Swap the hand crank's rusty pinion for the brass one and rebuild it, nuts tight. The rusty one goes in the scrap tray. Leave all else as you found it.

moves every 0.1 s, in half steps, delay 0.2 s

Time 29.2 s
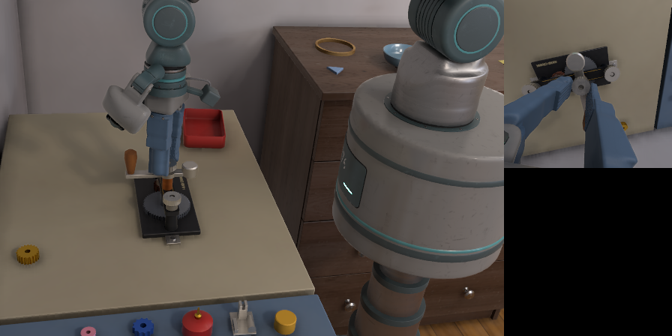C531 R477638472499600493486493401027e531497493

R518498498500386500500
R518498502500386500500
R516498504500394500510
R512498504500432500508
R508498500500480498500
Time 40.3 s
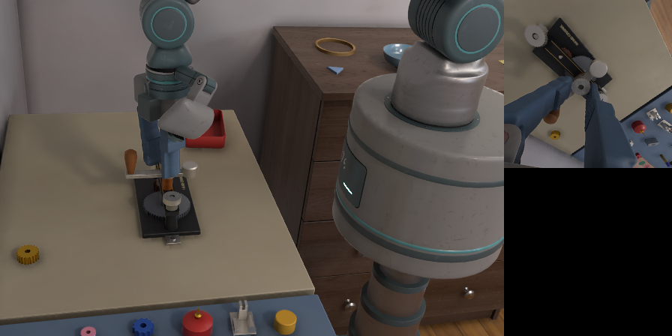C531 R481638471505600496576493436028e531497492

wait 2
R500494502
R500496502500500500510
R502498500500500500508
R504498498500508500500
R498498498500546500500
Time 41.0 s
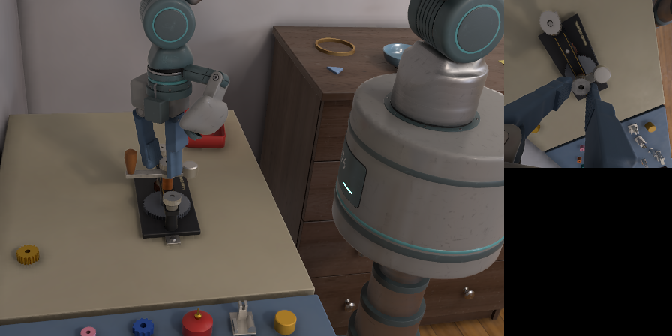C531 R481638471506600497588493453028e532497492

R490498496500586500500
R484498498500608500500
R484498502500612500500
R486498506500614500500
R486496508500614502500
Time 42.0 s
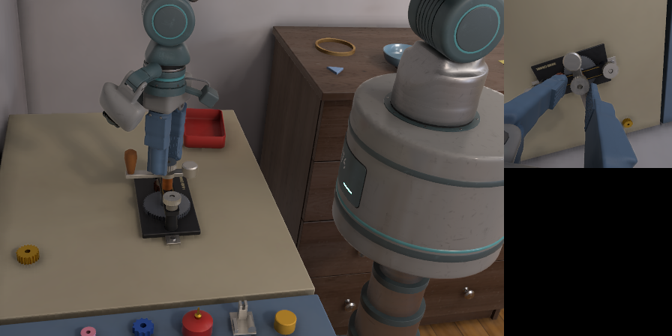C531 R476638472497600494459493409036e532497493

R510498492500414500500
R514498490500390500500
R516498492500384500500
R518498496500386500500
R518498500500386500500
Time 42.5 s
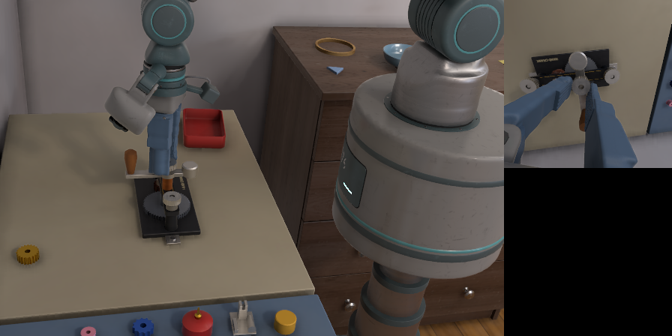C531 R477638471500600493495493400027e531497493

R518496502500386500500
R516496504500394500500
R512494504500432500500
R506494504
R502494502
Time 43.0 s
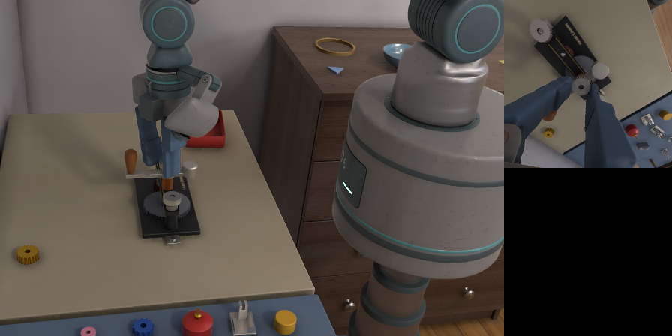C531 R481638471505600496582493443027e532497492

R500496502500500500500
hold
hold
R502492502
R502484502
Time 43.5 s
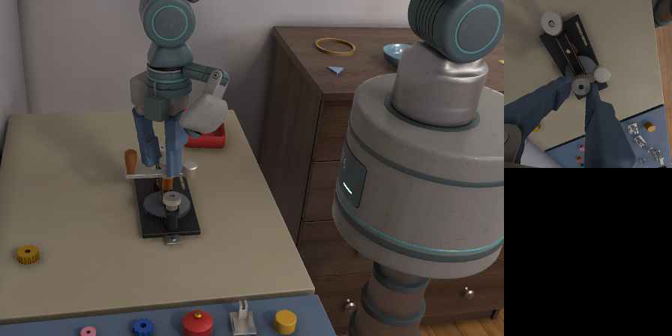C531 R481637471506600497588493453027e532497492

R502472502
R504464500500502500500
R510462492500508500500
R522468484500518500500
R538492468500534500500
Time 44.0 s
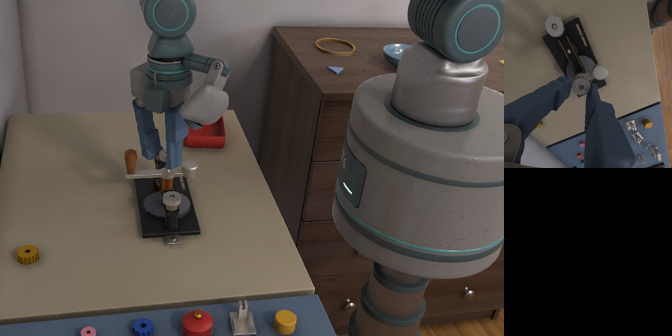C531 R481632471506600497588493452027e535494493

R554516454500548500500
R564534444500558500500
R566538442498560500500
R566542444498560500500
R562544446498558500500
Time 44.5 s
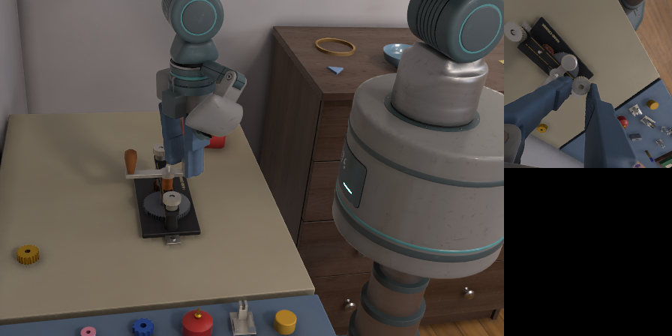C531 R492633462504600496567494426027e540492488

R552552458498548500500
R536558470498534500500
R518554488
R506544498500506500500
R502538502
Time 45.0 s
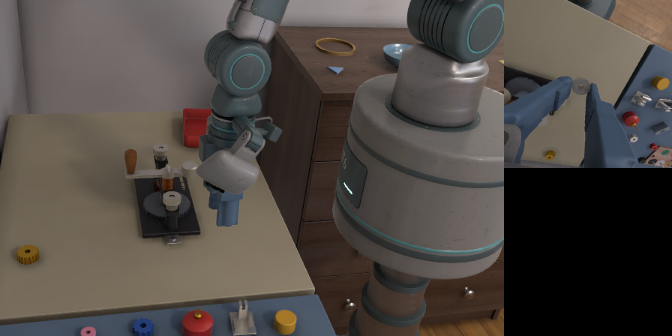C531 R506646450502600493528493404027e539497477

R502536502
R502530502
R502520502
R502510502
R502504502498500500510
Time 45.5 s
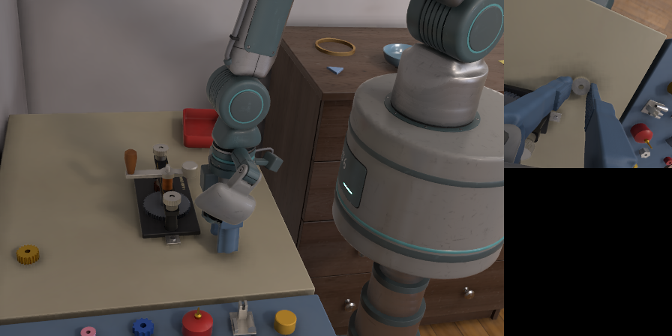C531 R506657449502600494526493404027e533504472

hold
R502498502500500500506
hold
hold
hold
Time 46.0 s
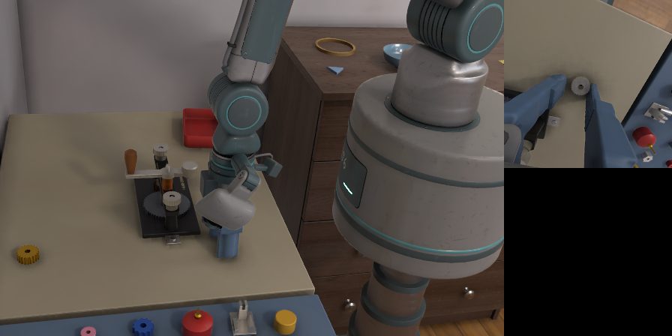C531 R506659449502600493526493404037e532505472

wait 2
R502492502
R502482500
R502470500
R502458500
R502450502
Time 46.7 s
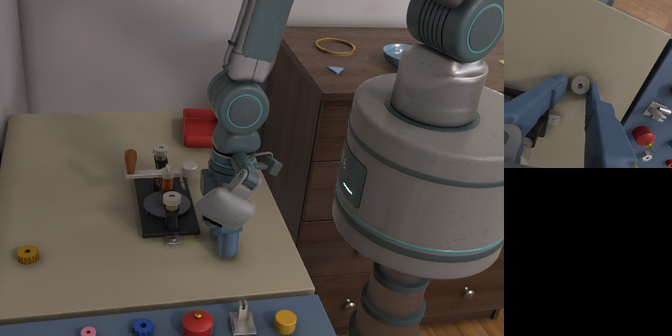C531 R506658449502600493526493404035e533504472

R498442506
R488432520
R474424540502500500500
R458428566506500502500
R445438584508500502500
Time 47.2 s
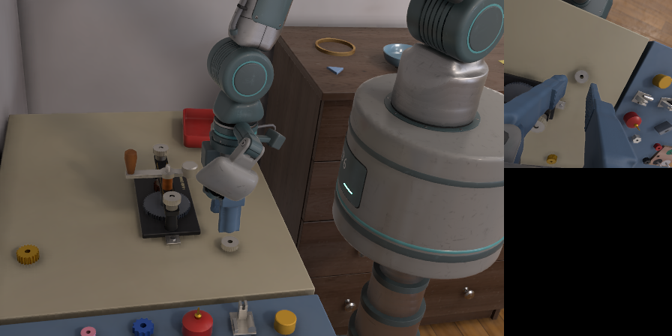C531 R505645450501600493526493404035e540496478

R443450588508500502500
R448462582508500502500
R462488560
R478512536
R492520514
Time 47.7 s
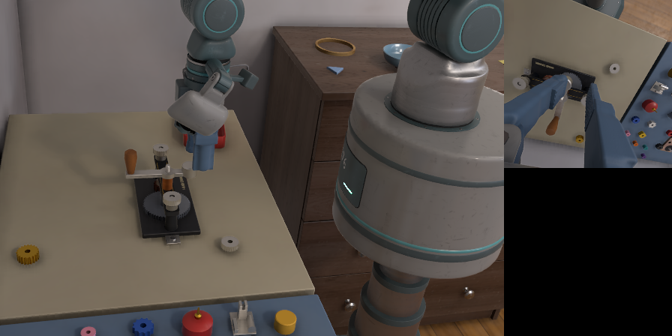C531 R492630469500600498526498403035e544489492

R498512504
hold
hold
hold
hold
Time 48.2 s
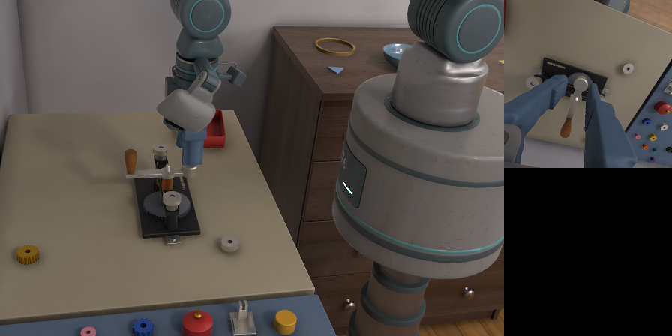C531 R489633474500600499526500403035e540490493

R502508500500504500500
R502518498502506500500
R502526498
R502526498500502500500
R502520502
R502514502500500500494
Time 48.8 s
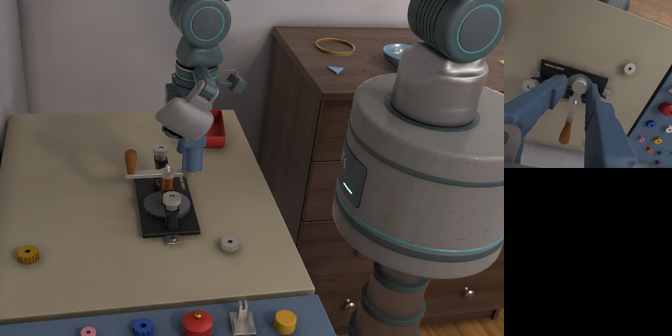C531 R489636473500600501523501403035e538492491

R500508502
R500504504
hold
R502498506
hold
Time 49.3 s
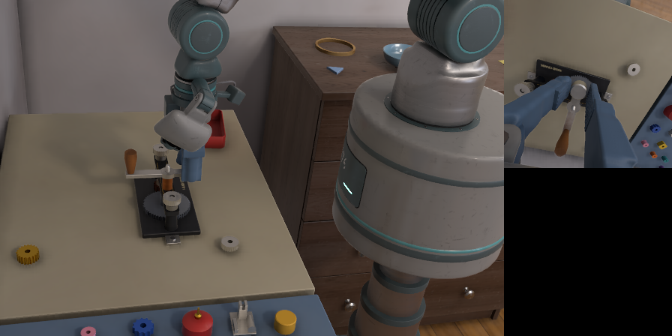C531 R489641473500600501523500403029e535495491

R502498502498500500483
hold
R502498502
hold
hold
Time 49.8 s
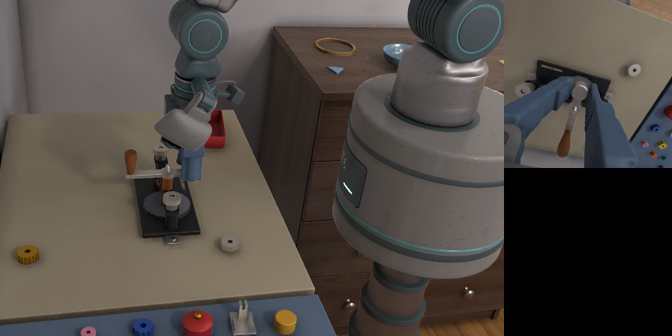C531 R489641474500600500523500403026e535495491

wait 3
R502490502
R502480502
R502466500
R502456498
R502456488
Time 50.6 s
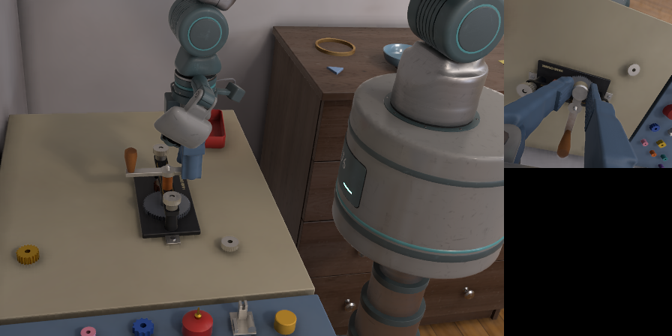C531 R489639474500600500523500403026e536494492

R504466472
R506492446502498500500
R508518422
R513536406500498500500
R513542400498498502500
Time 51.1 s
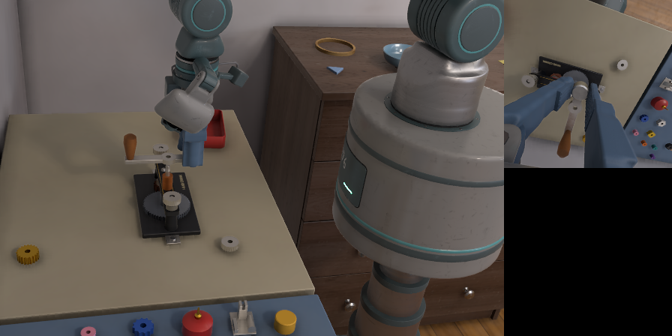C531 R489631468500600500523500403026e541490490

R513544400498496502500
R513548404
R510554424498498500500
R506560448
R504558476
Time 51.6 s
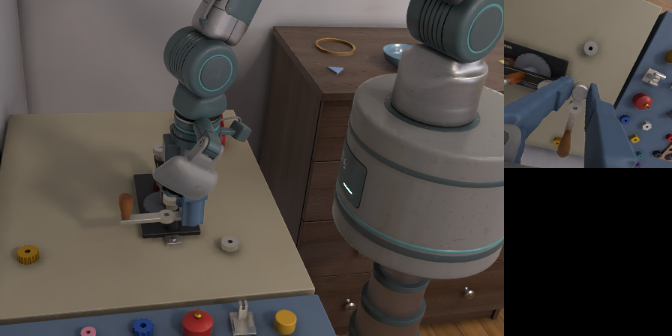C531 R492643443500600501526501403026e537500473

R502550494
R502536502
R502524502
R502514502
R502506502498498502510
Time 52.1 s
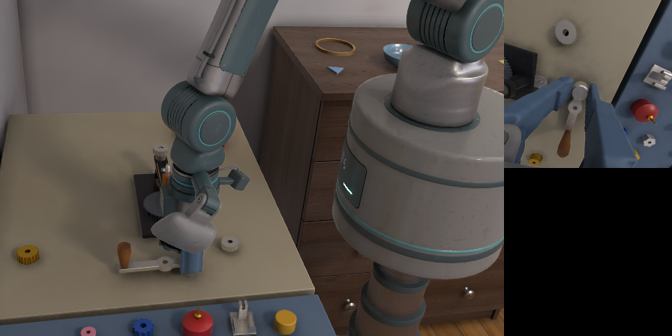C531 R493657435500600501526500403026e531511465

R500500502
R500500502500500500500
hold
R502496502
hold
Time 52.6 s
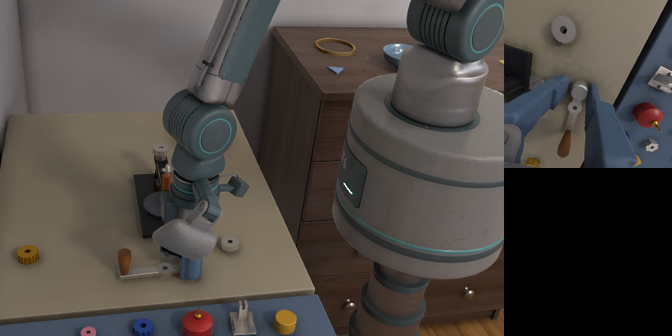C531 R493660435500600500527500404036e530512464

hold
R502498502
hold
R502496502
R502492500
R502484500
R502474500
R502466500
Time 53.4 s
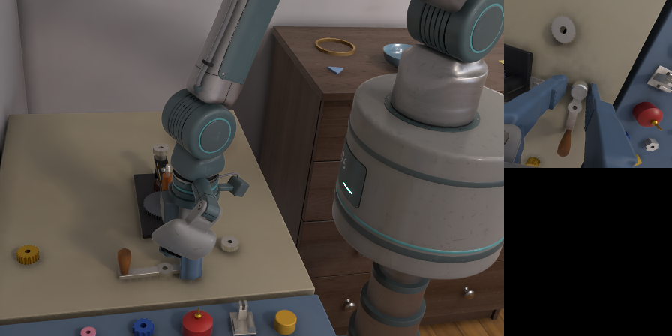C531 R493659435500600500527500404036e530512464

R502458502
R502452504
R496444518500504500500
R488438536500508500497
R478442566500512500500
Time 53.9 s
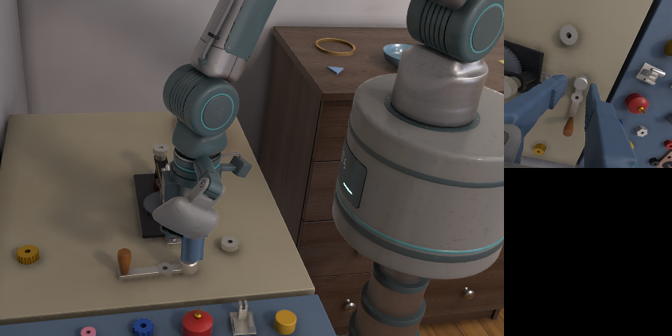C531 R493649435500600500526500404036e534506467

R469450588500516500494
R465456598500520500500
R465458600500522500500
R467464598502520500500
R469470590502518500497
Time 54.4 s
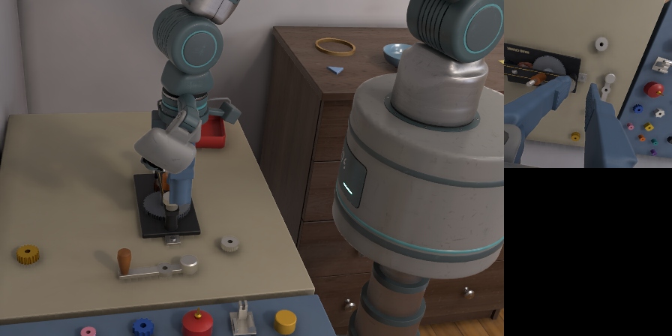C531 R486636454500600499513499401030e537497481

R478494568502514500500
R486518544500508500500
R494536520502504500500
R498540508
R502542500
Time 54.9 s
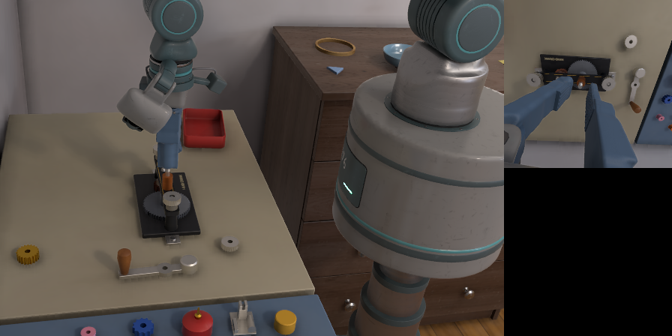C531 R479635472500600499501499400027e535495492

R504540500
R502532500
R502522502500500502493
R500512502
R502506504500500500484
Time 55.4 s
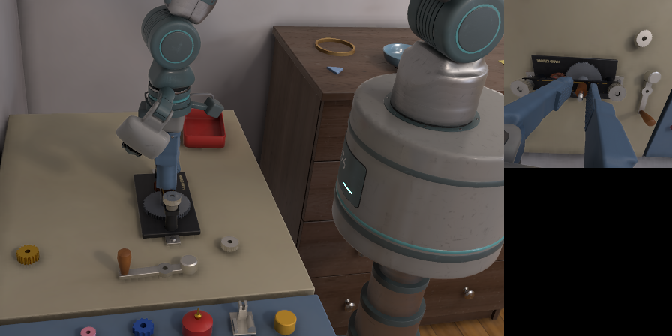C531 R479645472500600500500500400027e529500490

R502500506
R502498502
hold
R502498502498500500494
hold
